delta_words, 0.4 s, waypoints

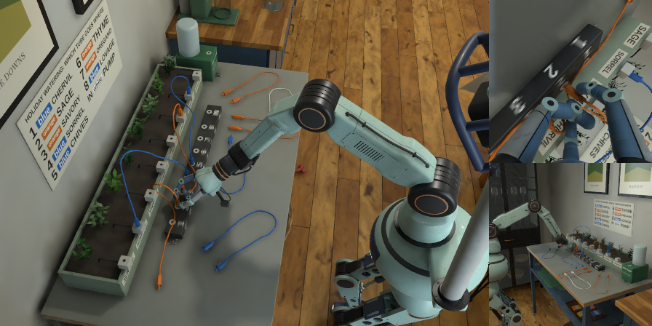R -194 1199 828, -78 53 -32, -49 -85 -20, 27, tips 0 26 105, 17 10 146, -17 11 146. Base. Camera 2072, 0 77 64, 100 -1 0

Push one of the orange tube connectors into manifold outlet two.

R left 1 up 2 tipaway 0 close 1t500501504i500500499m500499500 B500500500
